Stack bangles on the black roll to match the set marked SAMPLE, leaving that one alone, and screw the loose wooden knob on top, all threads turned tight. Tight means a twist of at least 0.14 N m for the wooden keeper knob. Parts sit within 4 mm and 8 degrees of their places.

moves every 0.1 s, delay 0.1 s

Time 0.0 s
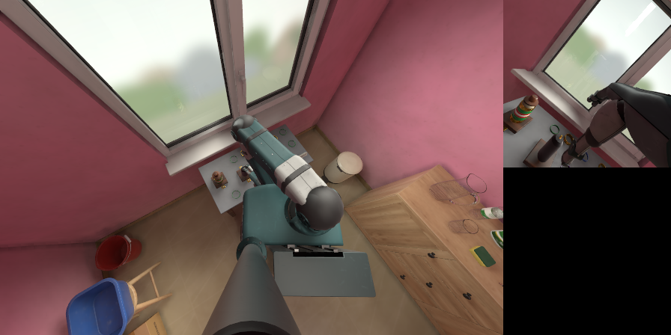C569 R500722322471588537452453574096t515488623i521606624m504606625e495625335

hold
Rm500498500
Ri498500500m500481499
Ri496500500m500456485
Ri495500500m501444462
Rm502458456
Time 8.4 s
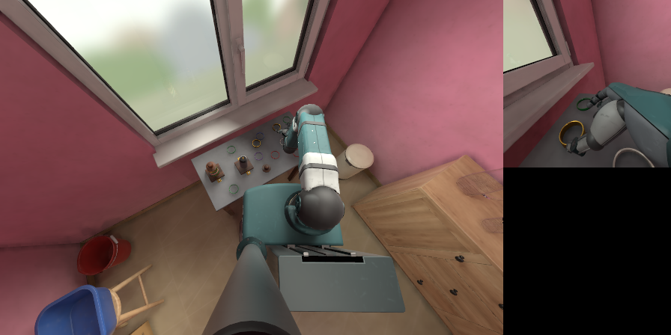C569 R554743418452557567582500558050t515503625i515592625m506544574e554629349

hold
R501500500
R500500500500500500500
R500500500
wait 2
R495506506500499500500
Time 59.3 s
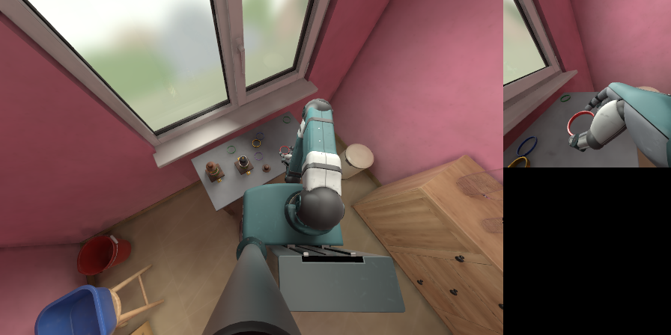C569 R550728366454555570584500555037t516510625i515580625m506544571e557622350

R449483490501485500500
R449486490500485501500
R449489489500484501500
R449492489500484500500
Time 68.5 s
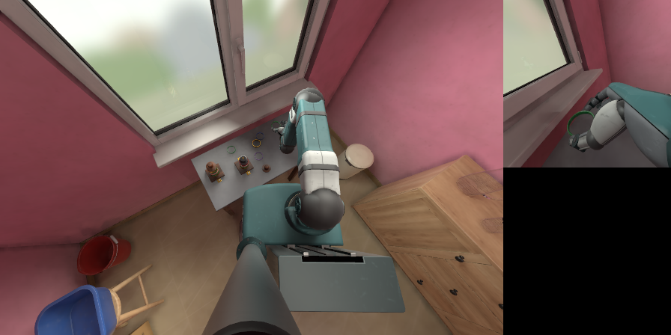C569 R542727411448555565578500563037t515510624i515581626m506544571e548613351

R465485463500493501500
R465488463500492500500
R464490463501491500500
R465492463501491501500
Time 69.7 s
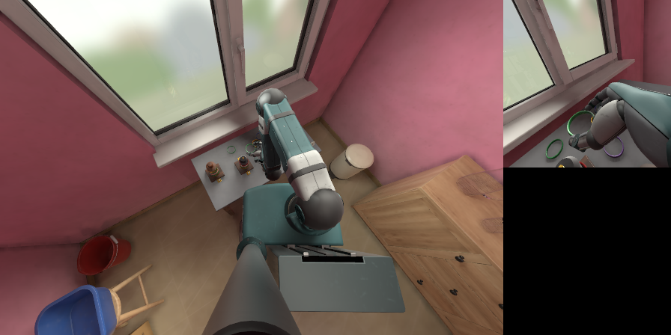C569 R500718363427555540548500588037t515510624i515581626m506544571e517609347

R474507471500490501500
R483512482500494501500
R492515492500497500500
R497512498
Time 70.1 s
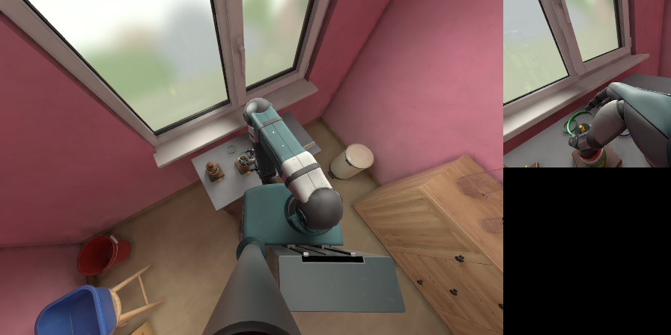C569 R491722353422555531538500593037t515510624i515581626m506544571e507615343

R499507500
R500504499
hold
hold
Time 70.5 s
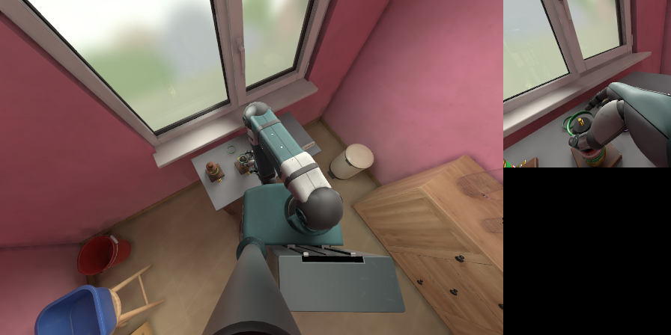C569 R491725353422555531537500593037t515510624i515581626m506544571e506618342

hold
hold
R500505500t501501500
R501510499m500500501
R501516499i500499500
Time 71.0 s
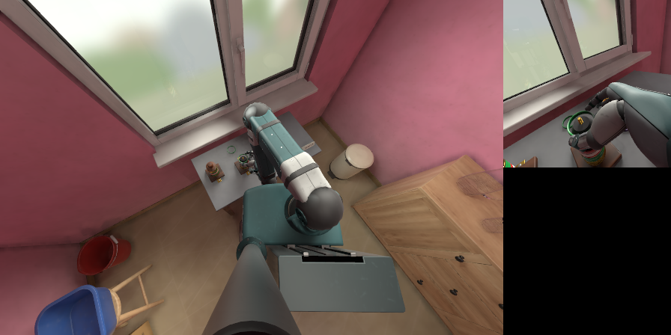C569 R491726353422555531537500593037t516510624i515581626m506544571e506619342

R501520500
R500521500
R500518500t500501500
R500510500
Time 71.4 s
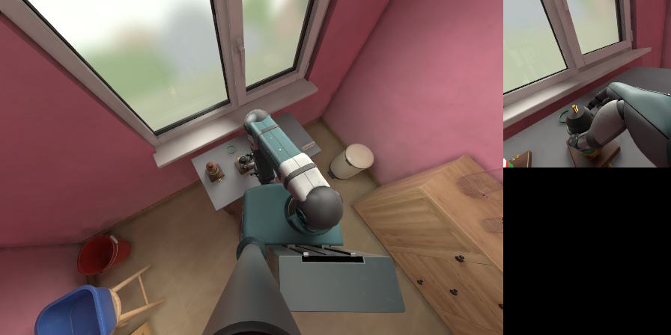C569 R491734352422555531537500593037t516510624i515581626m506544572e507627341

hold
R501500500
hold
hold
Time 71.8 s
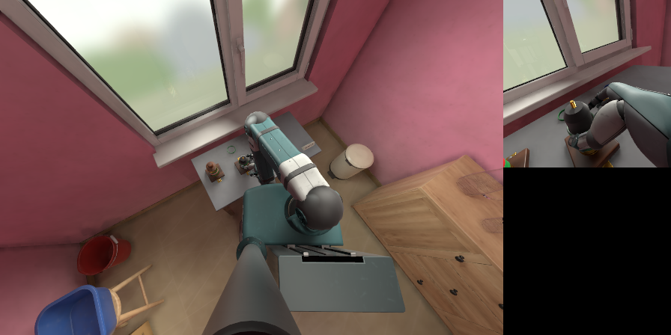C569 R491736352422555531537500593037t516510624i515581626m506544572e507629341

R500497500t500501500i500499500
R500492500t500499500i500501500
R502483499t500496500i500504500
R503473499500501500500t500494500i500506500
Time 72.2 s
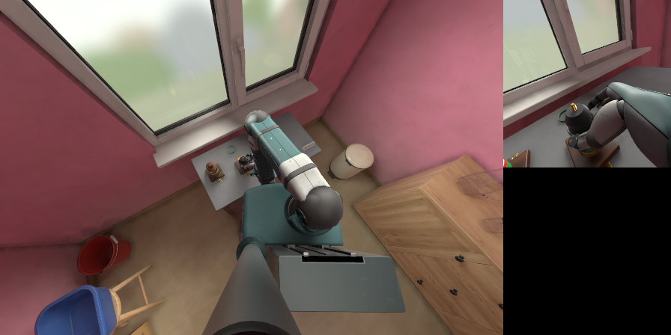C569 R491734352422555531537500593038t516510624i515582626m506544572e507628341

R503464499i500507500m500500501
R502460501500500499500m500500502
R497468509498498494500t499499500
R491480519496496489500
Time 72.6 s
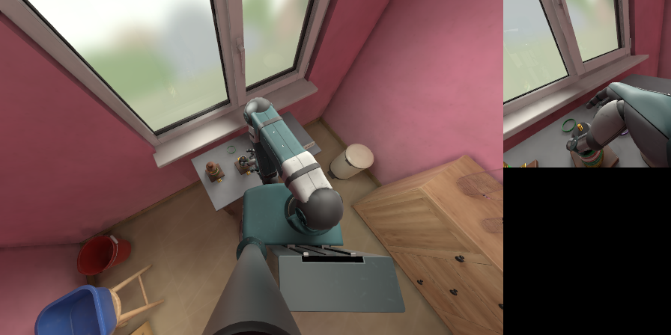C569 R493719353424557531537500593047t516504625i515589626m506544573e507614343

R487493525495494486500m500500501
R486502526495493485500
R486506526495492485500
R486507525496491485500
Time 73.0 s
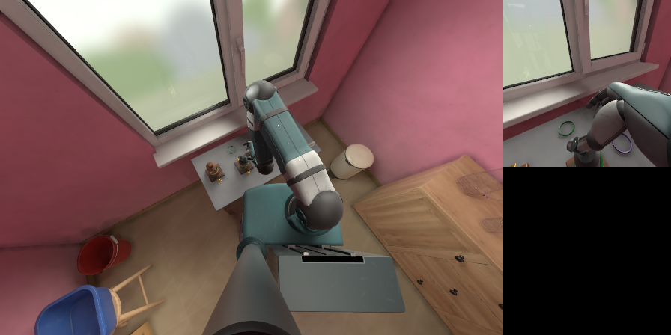C569 R488718362434572520529500596047t515504624i515589626m506544574e508597342

R487508525496490485500
R487509524497489485500
R488511523498489486500
R489514522499488486500
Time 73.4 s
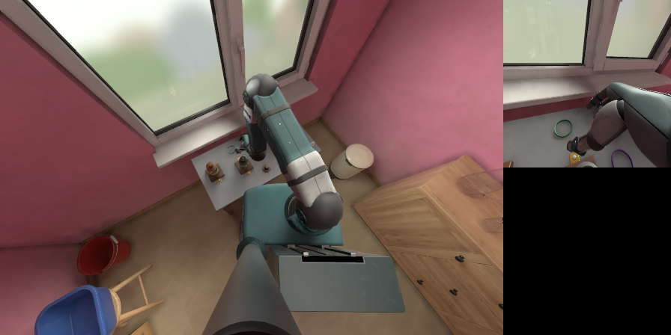C569 R482722372449586507514500599047t515504625i515589626m506544574e508591340

R489518522499488487500
R489522521499488487500
R491527519500489489500
R494531516501491491500
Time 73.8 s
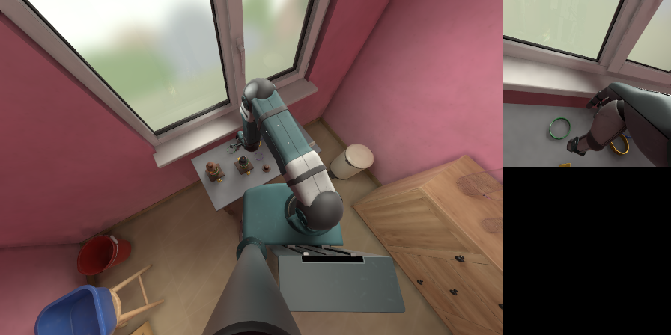C569 R479729380464593499499500600047t515504625i515589626m506544574e507594341

R497528510501494495500
R500520505501497498500
R501512501
R501507500500500500500
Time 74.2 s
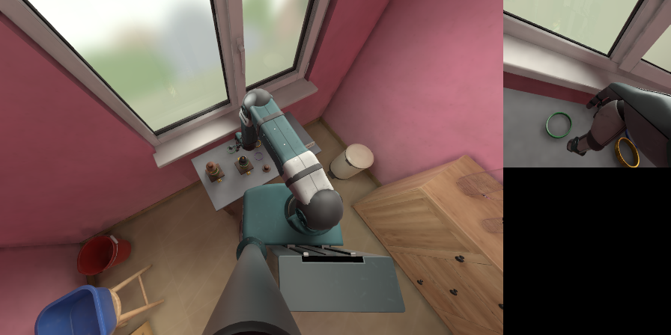C569 R477741384472596497489500599047t515504625i515589626m506544574e506605342

hold
R501501500
hold
hold
R500500500
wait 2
R493505499500498500500
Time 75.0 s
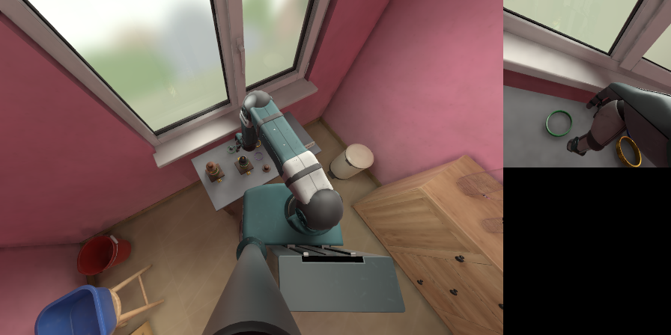C569 R477743384472596497489500599047t515504625i515589626m506544574e506607342

R485511498500497500500
R480516496500496500500
R480519496500496500500
R486519498500497500500
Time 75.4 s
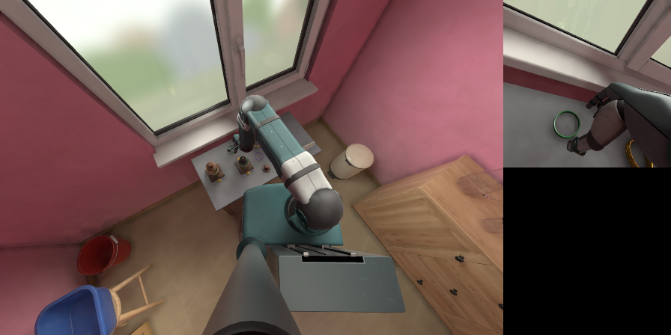C569 R472747383473596496485500599047t515504625i515589626m506544574e503611341

R493517499
R498510499
hold
hold
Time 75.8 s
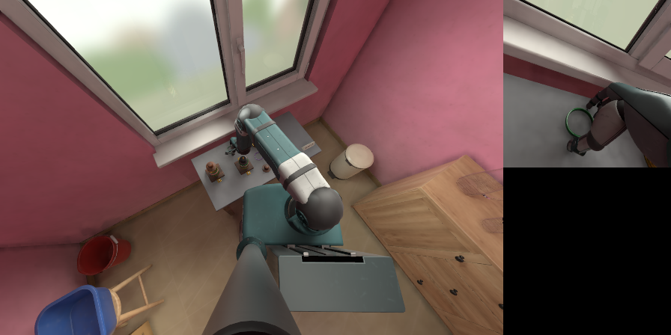C569 R468753383473596495483500598047t515504624i515589626m506544574e501618340

hold
Rt501504500i500496500
hold
Ri500496500
Rt500501500i500501500
Rt500507500i500493500m500500499
Rt501514499i501486499m500500497
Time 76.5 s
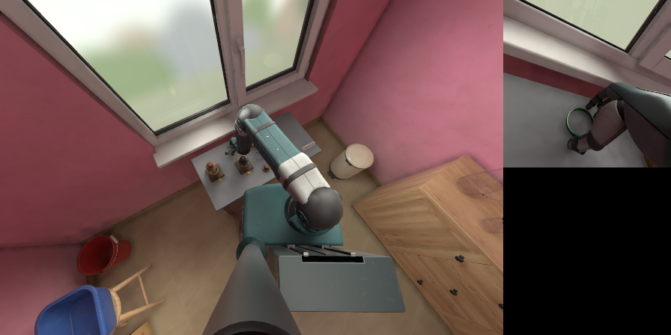C569 R468753383473596495483500598044t515506624i515586626m506544574e501618340

Rt501520498i501481498
Rt500517498i501484498m500500497
Rt499510499i500491499m500500497
Rt499501500i499500500m500500497
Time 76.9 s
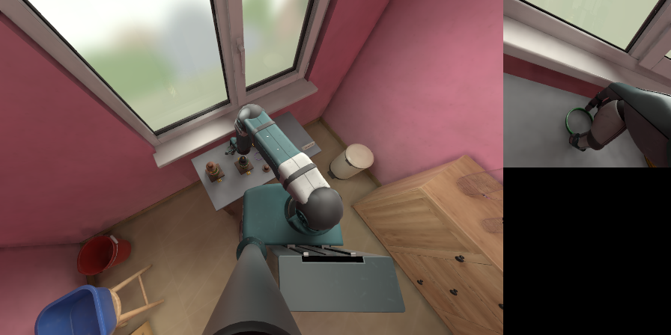C569 R468753383473596495483500598035t516512624i515580625m506544571e501618340

Rt499500500i500501500m500500497
Rm501500500
Rm500500502
R501496500i500498500m500500503
R501486500t499502500
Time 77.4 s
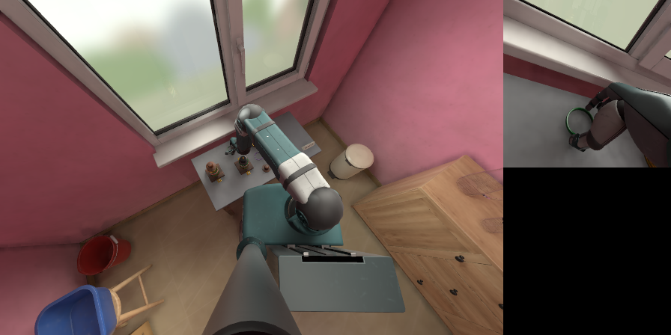C569 R468753383473596495483500598037t516511624i515582625m506544569e501618340

R501472499i500497500
R503460496t500502500
R507453490
R512452484
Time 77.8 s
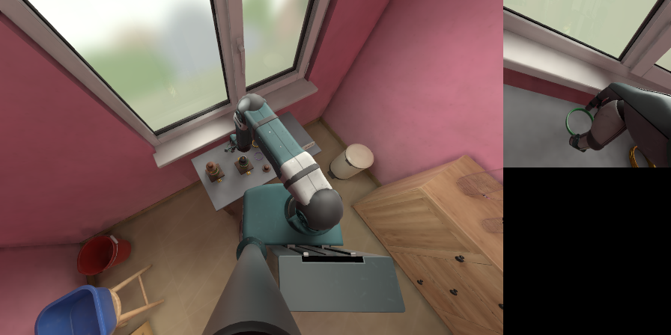C569 R469740382473596495483500599037t515511624i515581625m506544571e501607340

R516455478500501500500
R521461471
R524470466
R527478462499501500500
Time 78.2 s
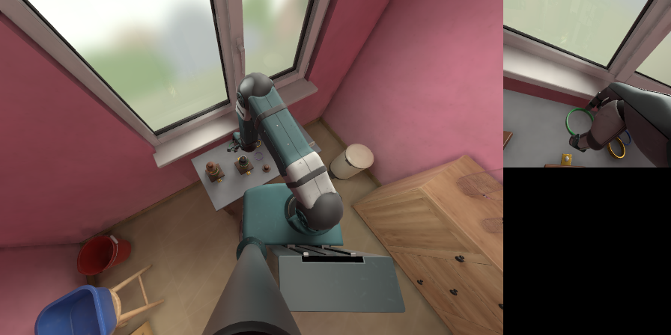C569 R477722372473596496484499599037t515511624i515581625m506544571e504587337

R528488461499502500500
R527498462
R521507471
R512515484499501500500
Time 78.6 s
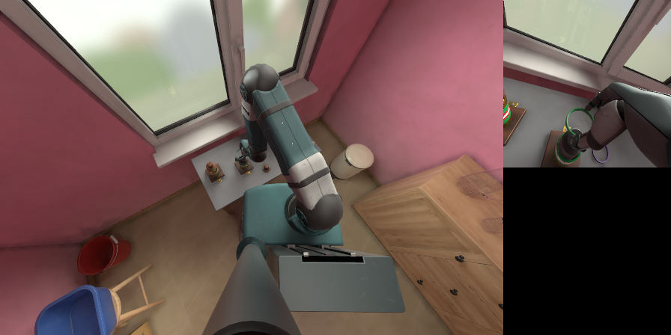C569 R488718356473596496486500599037t515511624i515581625m506544571e506580336

R504516494
R501512499
R500506500
hold
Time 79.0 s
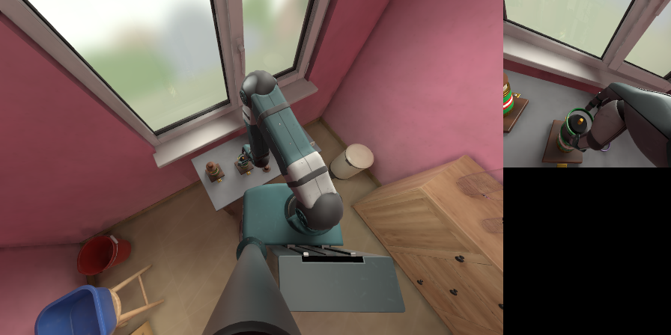C569 R490724353473596496487500599037t515511624i515581625m506544571e506586338

hold
hold
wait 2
R500507500
R500514500t501502500i500498500m500500501
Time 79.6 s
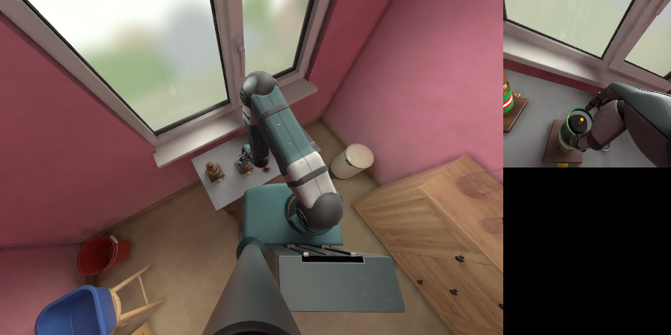C569 R490724354472596496487500599037t515511624i515581625m506544571e506587338

R500517499500504503500
R501515499500508507500i500499500
R503511498500511510500
R504508499500513512500
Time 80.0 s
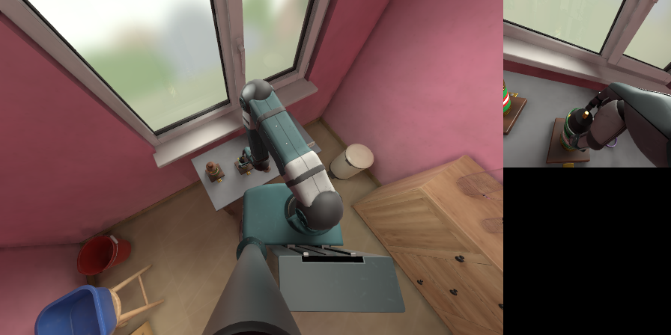C569 R490730353468595497492500600037t516511624i515581625m506544572e505594340

R503508499500513513500
R503508499501511511500
R502505499501506507500
hold
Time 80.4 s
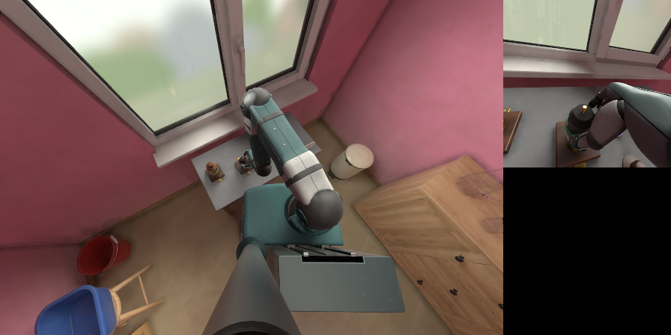C569 R490734353451587505511500599037t516511624i515582625m506544572e505603342

hold
R501500500500500500500
Rt500501500
R504499500500501500500i500499500
R508498499500502500500t500499500i500501500
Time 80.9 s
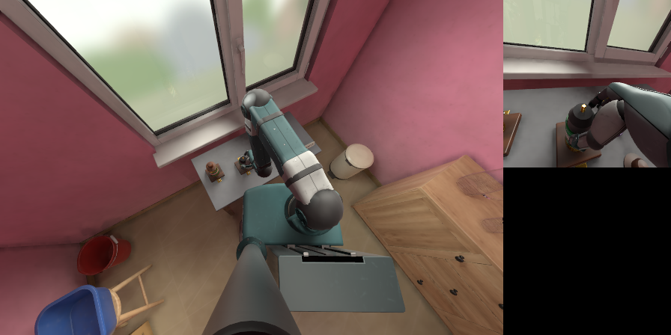C569 R491734353450587506512500599037t516511624i515582625m506544572e505605342

R519496498500505500500t500497500i500504500
R530494499500507499500t500494500i500506500
R535495510499506495500i500506500m500500501
R534498524498503491500t499497500m500500502
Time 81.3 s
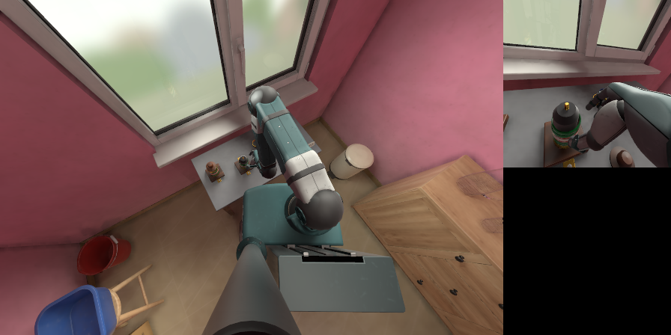C569 R500732353452587509519500598043t516507624i515586625m506544572e511604344

R524503536498498487500
R513506543498492485500
R507507544498488485500m500500501
R506507542498488485500
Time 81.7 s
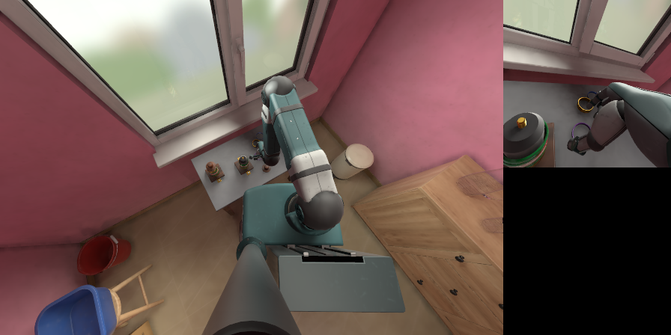C569 R508734368468595505513499599046t515505624i515588625m506544574e521598347

R505507540499487486500
R505507539500486487500
R505507535501487488500
R504506532501488489500
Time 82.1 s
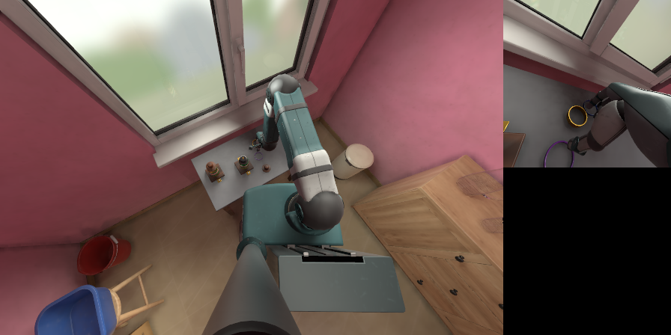C569 R511737384488599499494500600046t515505624i515588625m506544574e525597348

R503505524501490491500
R503503516501493494500
R502501510502496497500
R501501505501498498500
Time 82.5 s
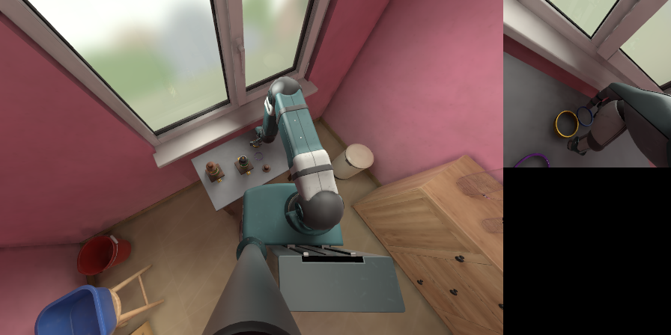C569 R513739393498600499481501598046t515505624i515588625m506544574e526600349

hold
hold
R500500500
hold
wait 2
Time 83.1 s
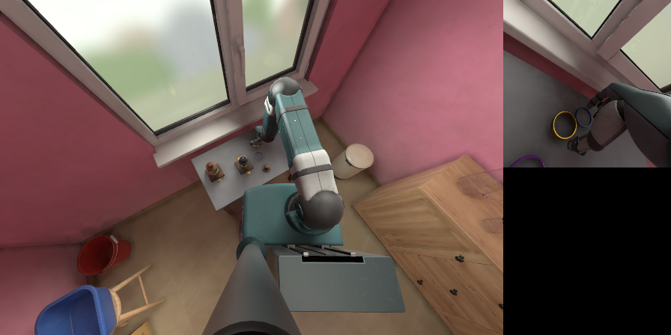C569 R513739394500600500479500598046t515505624i515588625m506544574e526601349

R498509499500499500500
R495518498
R494524498500499500500
R494526499500499500500
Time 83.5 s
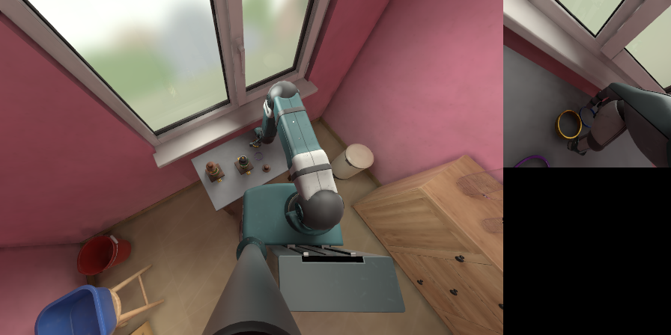C569 R512744394500600500478500598046t515505624i515588625m506544574e526604349

R496524499501499500500
R498519499
R499510500
hold
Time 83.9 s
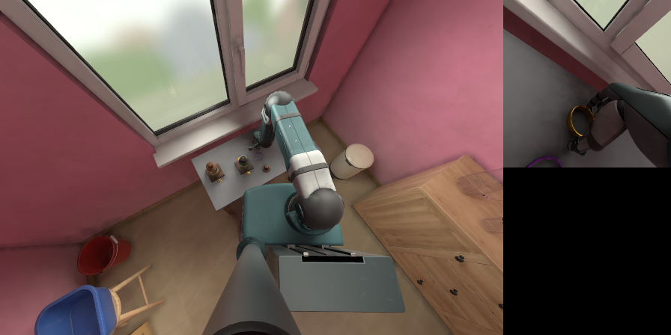C569 R510753394500600500477500597046t515505624i515588625m506544574e524614349

R500501500
hold
Rt500506500i500495500
hold
Ri500495500
Rt500501500i500498500
Rt501507500i501493500m500500499
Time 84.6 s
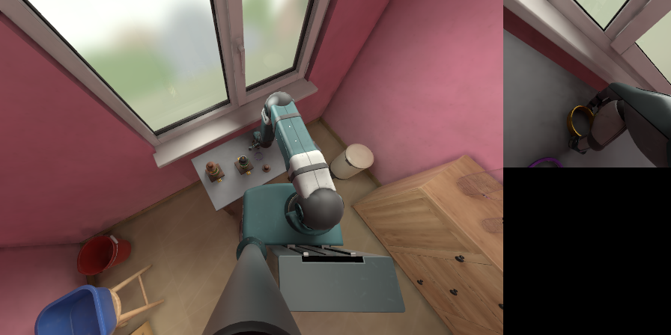C569 R510753394500600500477500597041t515508624i515585625m506544574e524615349

Rt501514499i501487499m500500497
Rt501518499i501483499
Rt501512499i501489499m500500497
Rt500504500i500496500m500500497
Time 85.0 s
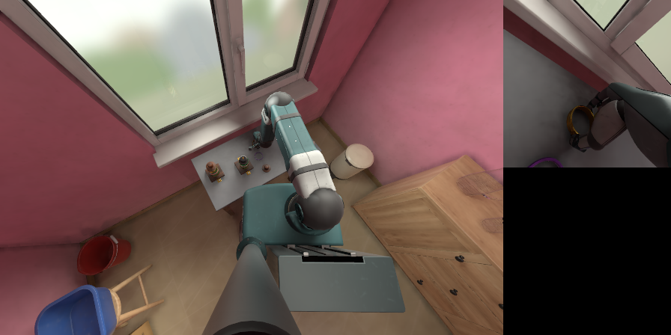C569 R510753394500600500477500597036t515512624i515580625m506544572e524615349

Rt500503500i500497500m500500497
Rt500502500i500498500m500500497
R501500499t500504500i500497500m500500499
R501493499t500507500i501494500m500500499
R500482498i501493500m500500498
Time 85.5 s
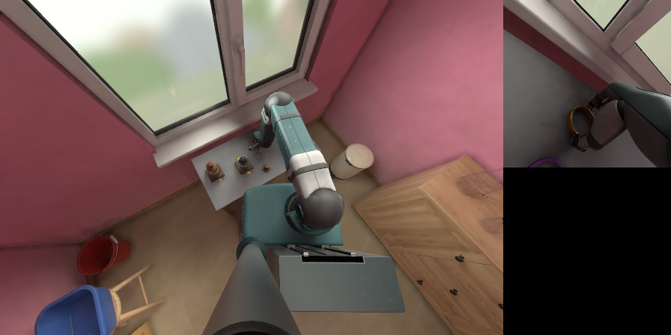C569 R510753394500600500477500597037t515511624i515581625m506544568e524614349

R497469495500499500500i501492500
R494461489500498500500m500500498
R489459481500497500500
R485461473499495500500
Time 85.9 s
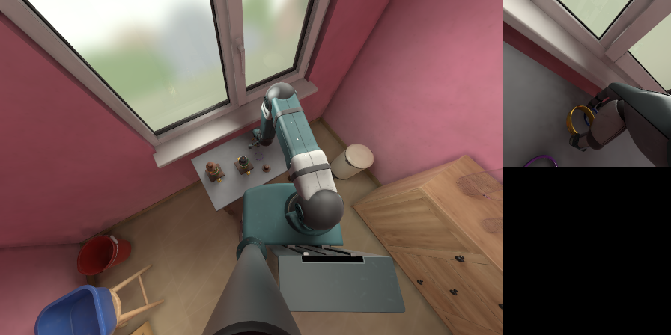C569 R509742391500600501476499597036t515511624i515581626m506544566e523603348

R483464468499494500500
R481467465499493500500
R480472463500493500500
R479476461500492500500
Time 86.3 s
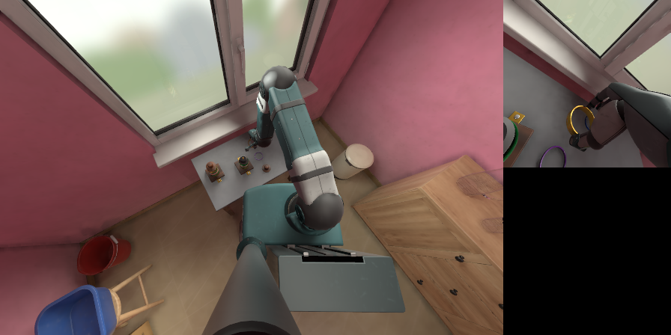C569 R502726379500600501468500595036t515511625i515581626m506544565e518586343

R478481460499491500500
R477487460499491500500
R479497462499491500500
R482505467499492500500
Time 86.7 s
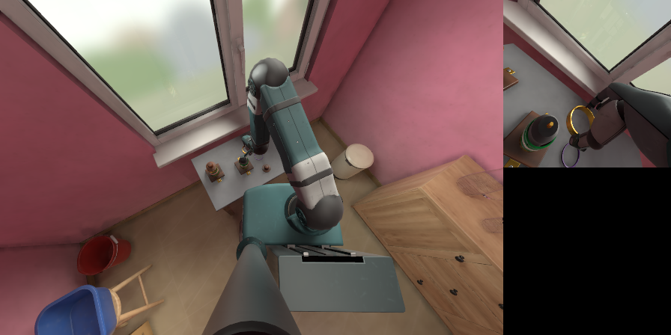C569 R494718363500600501457499590036t515511625i515581626m506544565e510577337

R488512480500495500500
R494515492
R498512498
R499507499
